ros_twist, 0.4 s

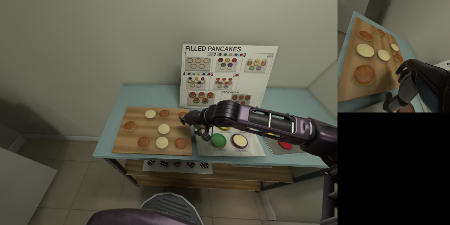R 420 14 51, 0 0 -100, 47 88 0, 32, tips 13 8 91, 13 70 92, 5 37 62, -8 34 55, -18 32 50. Base. Camera 124 19 508, 61 18 -77, 28 -96 0

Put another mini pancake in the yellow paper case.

twist: {linear: {x: -0.021, y: 0.200, z: -0.015}, angular: {x: 0.00, y: 0.00, z: 0.00}}
gripper: {position: 0.033}
thumb: {thumb_x: 0.000, thumb_y: 0.000, thumb_z: 0.000}
index: {index_x: 0.000, index_y: 0.000, index_z: 0.000}
middle: {middle_x: 0.000, middle_y: 0.000, middle_z: 0.000}
ring: {ring_x: 0.000, ring_y: 0.000, ring_z: 0.000}
little: {little_x: 0.000, little_y: 0.000, little_z: 0.000}
cmd_vel: {linear: {x: 0.000, y: 0.000}, angular: {z: 0.000}}
